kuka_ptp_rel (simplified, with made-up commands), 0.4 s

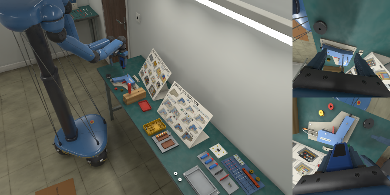R joints -43 34 64 0 -97 -5, 479 163 199, 0 0 -100, -75 66 0, 46. L joints 22 -3 100 23 -98 -89, 421 260 134, 13 -37 -92, 94 33 0, 81. Torso joints 836. Base. Camera 403 -1487 1289, 13 72 -68, 99 -17 1

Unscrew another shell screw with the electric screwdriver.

R: PTP_REL {A1 -0.15, A2 -0.11, A3 1.12, A4 -0.01, A5 -0.98, A6 0.15}
R: GRIP(36.2)
L: PTP_REL {A1 0.01, A2 -0.09, A3 0.13, A4 0.00, A5 -0.01, A6 -0.01}
